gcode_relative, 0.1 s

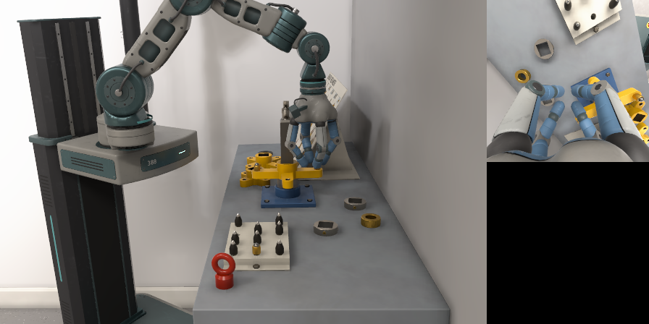R 547 160 139, 0 0 -100, -77 64 0, 25, tips 0 -22 157, 22 0 157, 0 22 157, -22 0 157. Base. Camera 1111 -841 482, -59 76 -29, 80 60 -4

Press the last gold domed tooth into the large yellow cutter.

G91 G1 X4.3 Y-24.1 Z-2.8 A-0.2 B0.1 C-3.8 S25.0
